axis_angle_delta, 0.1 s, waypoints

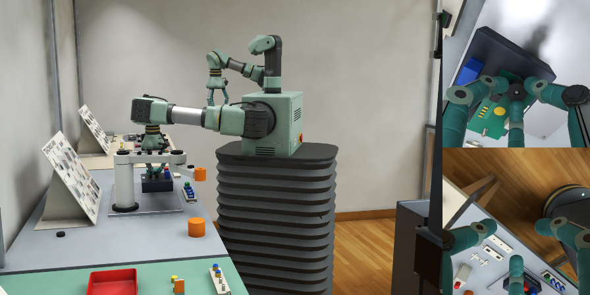R 422 -519 298, 0 1 -100, -69 72 1, 49, tips 0 -33 147, 28 16 146, -28 16 147. L 512 1 87, 0 0 -100, -1 100 0, 22, tips 0 19 147, 16 -9 147, -17 -10 147. Base. Camera -338 1688 522, 31 -93 -18, -95 -31 -1

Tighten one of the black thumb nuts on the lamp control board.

right position: 0.0 0.1 0.0; rotation: -0.46 0.13 0.88 0.5; gripper: 4.9; thumb: 0.0 0.1 0.0; index: 0.1 0.1 0.0; middle: 0.1 -0.1 0.0
left position: 0.0 0.0 0.0; rotation: 0.02 0.04 -1.00 2.0; gripper: 0.5; thumb: 0.0 -1.3 -0.6; index: -1.6 1.0 -0.9; middle: 1.5 0.9 -0.8
base: 0.0 0.0 -0.1
